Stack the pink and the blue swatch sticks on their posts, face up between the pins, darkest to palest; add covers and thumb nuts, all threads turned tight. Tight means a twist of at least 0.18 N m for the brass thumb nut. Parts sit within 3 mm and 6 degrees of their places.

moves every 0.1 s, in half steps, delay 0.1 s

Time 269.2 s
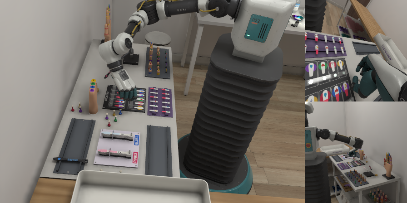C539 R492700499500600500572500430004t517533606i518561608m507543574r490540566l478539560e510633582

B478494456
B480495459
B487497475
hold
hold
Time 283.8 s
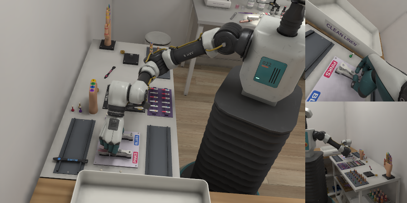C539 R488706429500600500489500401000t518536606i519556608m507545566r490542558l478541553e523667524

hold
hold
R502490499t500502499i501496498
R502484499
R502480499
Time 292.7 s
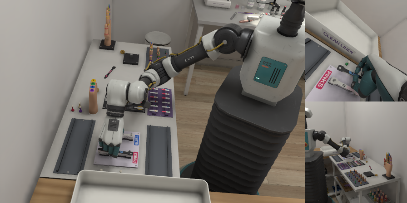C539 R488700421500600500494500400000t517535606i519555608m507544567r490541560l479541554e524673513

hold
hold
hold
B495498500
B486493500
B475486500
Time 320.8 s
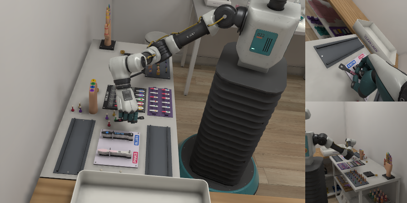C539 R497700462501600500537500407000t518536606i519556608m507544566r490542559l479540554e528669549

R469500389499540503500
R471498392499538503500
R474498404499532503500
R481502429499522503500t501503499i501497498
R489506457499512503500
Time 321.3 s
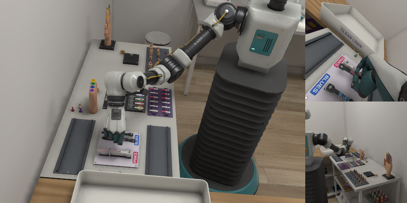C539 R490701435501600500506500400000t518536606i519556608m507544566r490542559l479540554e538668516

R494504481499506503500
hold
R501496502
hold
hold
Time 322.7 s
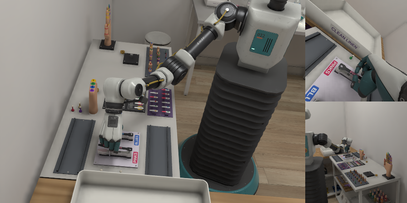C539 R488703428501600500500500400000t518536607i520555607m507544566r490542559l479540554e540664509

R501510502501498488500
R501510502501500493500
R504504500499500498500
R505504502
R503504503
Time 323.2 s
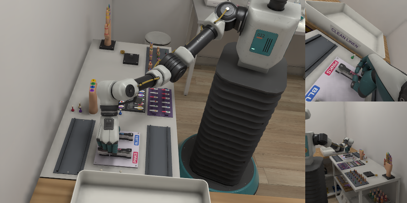C539 R487705428510599501501500400000t518536607i520555607m507544566r490542559l479540554e538659507

R503502501
hold
hold
hold
hold
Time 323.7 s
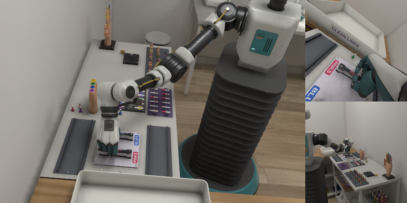C539 R487707428510600500501500400000t518536607i520555607m507544566r490542559l479540554e538660507

hold
R504496505
hold
hold
hold
R503498501
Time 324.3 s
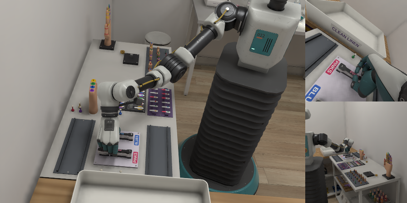C539 R488707429510600500501500400000t518536607i520555607m507544566r490542559l479540554e538660507

Ri500498499
R503500501t500501500i500499500
R503500503t500499500i500501500
R503500503t500496500i500503500
Ri500504500
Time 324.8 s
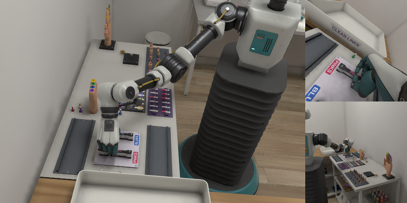C539 R488708429510600500501500400000t518535607i520555607m507544566r490542559l479540554e538660507

Rt500498500i499504500m500499503r500500502l500500502
Ri499503500m500499505r500498503l500499504
Rt499501499m500500506r500498504
R503482501499500503500m500500505r500499503
R505460502500500509500l501500502
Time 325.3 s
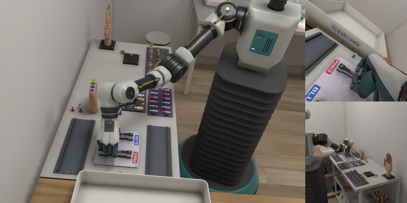C539 R488708429510600500501500400004t518533607i519560607m507543571r490540563l478539558e538660507

R505440502499500513500r500500502
R505434502499500513500
R505448502500500511500
R503472503
hold
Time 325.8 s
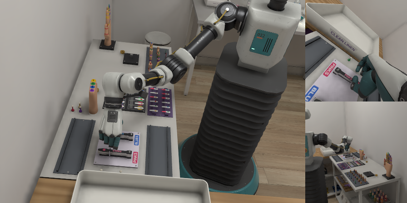C539 R488696429501600500501500400004t517533606i519561607m507543574r490540565l479539559e539663509

hold
Rr500501501
Ri499500501
Rt500497505i499505507m499500505
Rt500485514i498518515m499502519
Rt500469518i500532516m498528543
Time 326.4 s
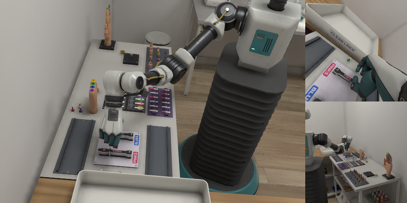C539 R488695429500600500501500400005t517533607i518562610m506543575r490540566l479539560e539663509

Rt499462511i506534509m498550545
Rt500472503i507525501m501558528
Rt498485499m502534508
Rt498493499i502505499m502518500
Ri501502500
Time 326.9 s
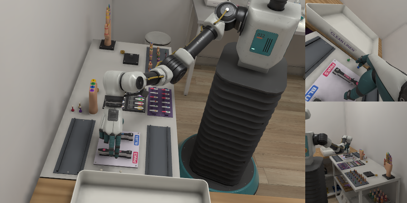C539 R488695429500600500501500400095t517491624i523604625m506600626r490540566l479539560e539663509

hold
hold
R516494510t500505501i500492501m500494499
R533494525t500511501i500488501m500488500
R555496543t500515501i500487500m500488500
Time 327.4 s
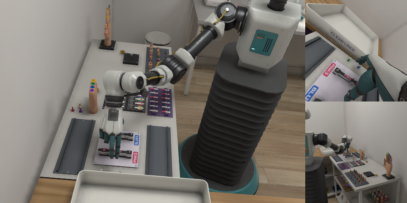C539 R488695429500600500501500400096t515489623i524603625m506605625r490540566l479539560e539664510

R569494554t500513500i500489500m500488500
R571494555t500512500i500488500m500488500
R564494548t500513500i500488500m500488500
R542496529t500513500i500488500m500488500
R517496512t500511500i500490500m500488500
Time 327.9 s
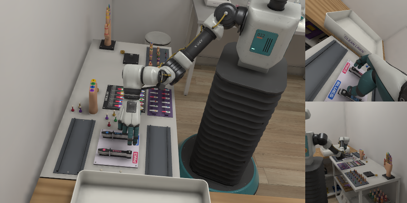C539 R504695441500600500501500400058t515510624i524582625m506584625r490540566l479539560e541677527

Rt500502500i500495500m500495500
Rt500502500i500497500m500495500
R503496501t500499500i500499500m500499500
Rt500504499i500497499m500497499r500500498l500500499
Rt500501500i500499500m500499500r500499500l500499500 B498499497
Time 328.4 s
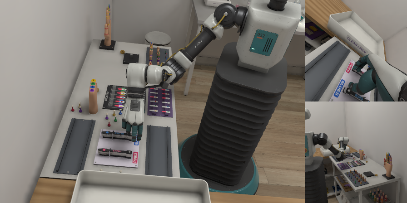C539 R505695443500600500501500400039t515518624i524573625m506573625r490540566l479539560e541678528

Rt500505500i500497500m500497500r500500498l500500499 B492497488
Rt500501500i500500501m500500501r500500501l500500501 B482493476
Ri500501500 B472490463
R502494510498500501500t500499500m500501500 B464487451
B456485440
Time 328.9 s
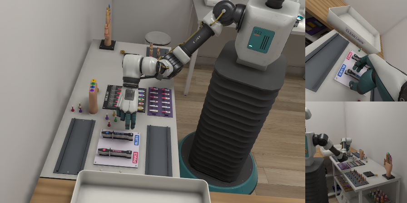C539 R498695462500600500493500400035t515522624i524571625m506572626r490540566l478539560e540678542

B450484432
B446483426
B444482423
B442481421
B443482423
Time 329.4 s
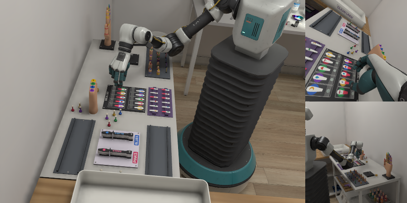C539 R484695530500600500468500405036t515521624i524572625m506572625r490540566l478539560e546678594

R502496499 B446483426
B450484431
B456485439
B463487448
B471490459
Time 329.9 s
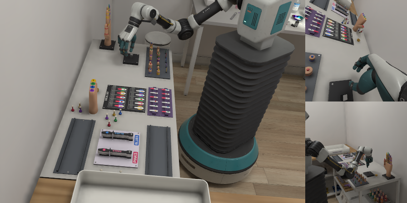C539 R488694597500600500445500416036t515521624i524572625m506572625r490540566l478539560e564678644

B480493472
B490496486
hold
hold
hold
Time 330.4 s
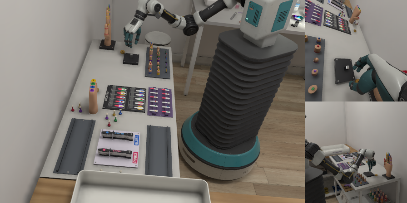C539 R492695615500600500439500420036t515521624i524572625m506572625r490540566l478539560e574678660

hold
hold
hold
hold
hold
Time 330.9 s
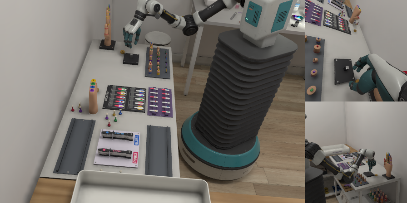C539 R492695615500600500440500420036t515521624i524572625m506572625r490540566l478539560e573678660

hold
hold
R477498513500496500500
R452504526500492500500
R439514534500488500500
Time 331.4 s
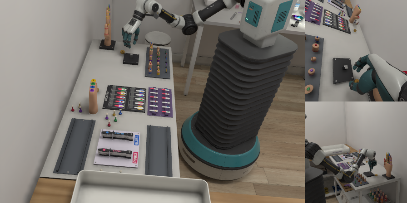C539 R489695616500600500441500419036t515521624i524572625m506572625r490540566l478539560e572677660

R442528531500486500500
R462532522501488502500
R488532508
R502520499
hold
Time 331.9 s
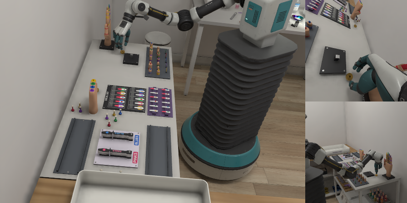C539 R479703622500600500448500414036t515521624i524572625m506572625r490540566l478539560e565670658

hold
R503496501500498500500
hold
hold
hold
R503506497
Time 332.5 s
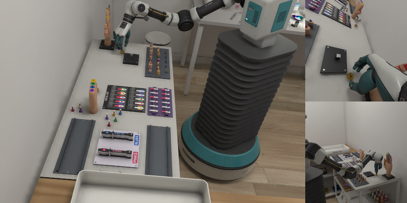C539 R479704622500600500449500414036t515521624i524572625m506572625r490540566l478539560e566670658

R502518495
R502526495
R501524497
R502518499
R503510501498502501500
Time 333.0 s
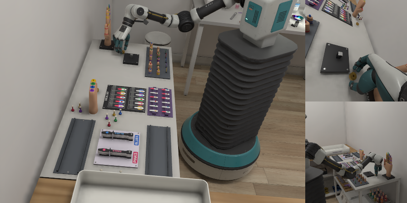C539 R478709621500600500449500414036t515521624i524572625m506572625r490540566l478539560e566671656

R504504500
hold
hold
Rt500505500i500495500m500495500
hold
Ri500495500m500495500
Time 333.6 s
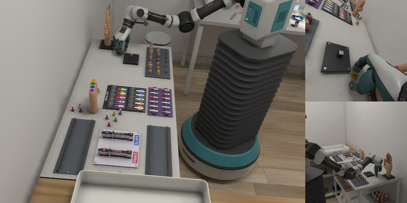C539 R478711621500600499448500414034t515522624i524571625m506571625r490540566l478539560e567672657

Rt500504500i500495500m500495500
R502496499i500495500m500495500
Rt500504500i500495500m500495500
Rt500499500i500495500m500495500
Rt500502499i500499499m500499499
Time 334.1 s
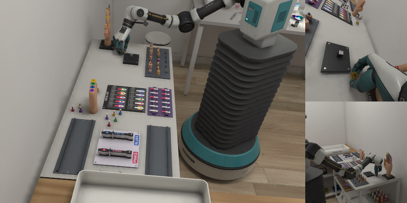C539 R478711621500600499448500414021t515527624i524563626m506563626r490540566l478539560e567672656

Rt500507498i499498499m500498498r500500498l501500498
Rt501513497i499498499m500497498r500500497
Ri499496499m500495498l501500497
Ri499495498r500500497l501500497
Ri499494498m500494498r500500497
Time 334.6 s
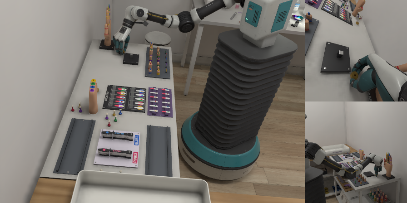C539 R478711621500600499448500414019t516529624i524563625m506563625r490540564l479539558e567672656

Rr500500497l501500498
Rr500500497l500500498
hold
R503486501r500501497l500500498
R503470501
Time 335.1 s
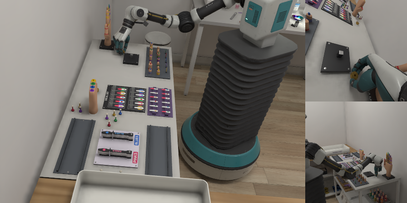C539 R478711621500600499448500414019t516529624i524562625m506562625r490540559l479539554e567672656

R508444499
R516422497r500501498l500501499
R534422498
R556446499
R558474498r499501499l500501499
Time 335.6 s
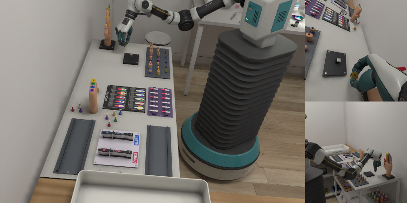C539 R483696621500600500448499414019t516529624i524562625m506562625r490541557l478540552e567671660

R534488498
hold
hold
hold
hold
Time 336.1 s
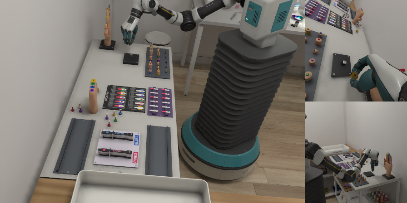C539 R488695620500600500448500414018t516529624i524562625m506562625r490542556l478541551e570674665

hold
R501496502
hold
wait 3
B504504505
B511510514
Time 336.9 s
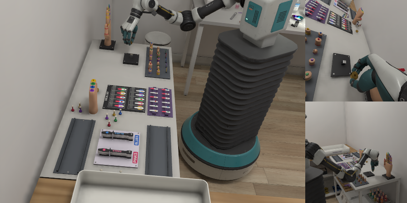C539 R488695621500600499448500414018t516529624i524562625m506562625r490542556l478541551e570674665

B519518525
B526525534
B533533543
Rt499511497i500495499r500501500l500501500 B538538550
B542542556
